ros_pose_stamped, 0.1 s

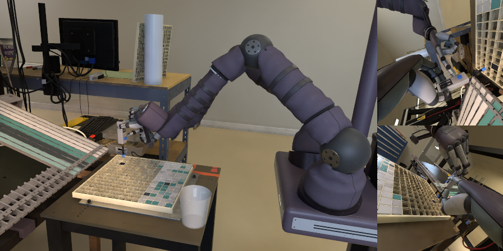R 711 -141 52, 30 44 -84, 46 71 54, 0, tips 27 84 94, 26 162 106, 5 31 67, -8 30 61, -22 30 56. L 768 -56 179, 90 -25 -36, 26 97 -1, 23, tips 16 -22 139, 24 -60 140, 6 -60 141, -9 -36 58, -23 -35 52. Camera 307 973 526, 19 -94 -29, -98 -21 5
right_pose: {position: {x: 0.7111, y: -0.1408, z: 0.0525}, orientation: {x: 0.275, y: 0.920, z: 0.266, w: 0.083}}
right_gripper: {position: 0.0000}
right_thumb: {thumb_x: 0.0267, thumb_y: 0.0839, thumb_z: 0.0943}
right_index: {index_x: 0.0264, index_y: 0.1618, index_z: 0.1062}
right_middle: {middle_x: 0.0054, middle_y: 0.0313, middle_z: 0.0670}
right_ring: {ring_x: -0.0083, ring_y: 0.0299, ring_z: 0.0610}
right_little: {little_x: -0.0218, little_y: 0.0302, little_z: 0.0563}
left_pose: {position: {x: 0.7675, y: -0.0559, z: 0.1790}, orientation: {x: 0.105, y: 0.819, z: -0.078, w: 0.559}}
left_gripper: {position: 0.0227}
left_thumb: {thumb_x: 0.0155, thumb_y: -0.0221, thumb_z: 0.1388}
left_index: {index_x: 0.0241, index_y: -0.0599, index_z: 0.1404}
left_middle: {middle_x: 0.0062, middle_y: -0.0597, middle_z: 0.1410}
left_ring: {ring_x: -0.0090, ring_y: -0.0364, ring_z: 0.0579}
left_little: {little_x: -0.0233, little_y: -0.0353, little_z: 0.0517}

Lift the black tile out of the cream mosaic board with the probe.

right_pose: {position: {x: 0.6973, y: -0.1570, z: 0.0405}, orientation: {x: 0.279, y: 0.932, z: 0.220, w: 0.067}}
right_thumb: {thumb_x: 0.0267, thumb_y: 0.0839, thumb_z: 0.0938}
right_index: {index_x: 0.0270, index_y: 0.1602, index_z: 0.1084}
right_ring: {ring_x: -0.0083, ring_y: 0.0299, ring_z: 0.0609}
right_little: {little_x: -0.0219, little_y: 0.0302, little_z: 0.0562}
left_pose: {position: {x: 0.7672, y: -0.0531, z: 0.1671}, orientation: {x: 0.109, y: 0.812, z: -0.072, w: 0.569}}
left_gripper: {position: 0.0078}
left_thumb: {thumb_x: 0.0161, thumb_y: -0.0391, thumb_z: 0.1343}
left_index: {index_x: 0.0225, index_y: -0.0511, index_z: 0.1372}
left_middle: {middle_x: 0.0062, middle_y: -0.0516, middle_z: 0.1369}
left_ring: {ring_x: -0.0090, ring_y: -0.0365, ring_z: 0.0579}
left_little: {little_x: -0.0233, little_y: -0.0354, little_z: 0.0516}
